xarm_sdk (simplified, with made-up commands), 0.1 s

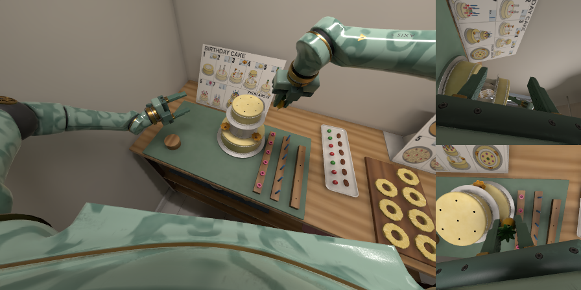R 528 -159 268, 26 1 -97, -1 -100 -1, 24. L 569 205 195, 63 -78 1, 0 1 100, 72. Base. Camera 112 9 614, 53 7 -84, 12 -99 0
right.set_servo_cartesian([527.9, -158.9, 268.5, -179.3, -15.0, -0.9])
right.set_gripper_position(185)
left.set_servo_cartesian([568.9, 205.3, 194.9, 89.7, 0.3, 39.1])
left.set_gripper_position(558)
base.move(0.0, 0.0, 0.0)

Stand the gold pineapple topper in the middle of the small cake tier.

right.set_servo_cartesian([537.9, -109.4, 286.7, -179.2, -15.1, -0.9])
right.set_gripper_position(175)
left.set_servo_cartesian([568.9, 205.3, 195.0, 89.7, 0.3, 39.1])
base.move(0.1, 0.1, 0.0)
